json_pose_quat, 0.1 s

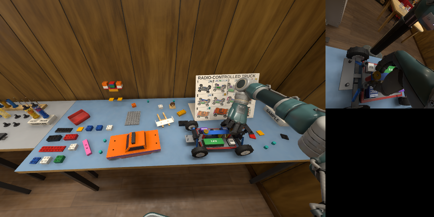R 548 -269 932, -3 2 -100, -98 20 3, 29, tips 15 25 124, 24 68 125, 7 69 125, -10 40 66, -21 39 59. Base. Camera 137 14 1393, 72 16 -68, 21 -98 0
{"arm": {"position": [0.548, -0.269, 0.932], "rotation": [0.005, 0.631, -0.776, -0.017], "gripper": 0.029, "thumb": [0.015, 0.025, 0.124], "index": [0.024, 0.068, 0.125], "middle": [0.007, 0.069, 0.125], "ring": [-0.010, 0.040, 0.066], "little": [-0.021, 0.039, 0.059]}, "base": [0.000, 0.000, 0.000]}

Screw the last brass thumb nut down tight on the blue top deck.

{"arm": {"position": [0.547, -0.270, 0.932], "rotation": [0.013, 0.714, -0.700, -0.015], "thumb": [0.014, 0.025, 0.124], "index": [0.023, 0.068, 0.125]}}
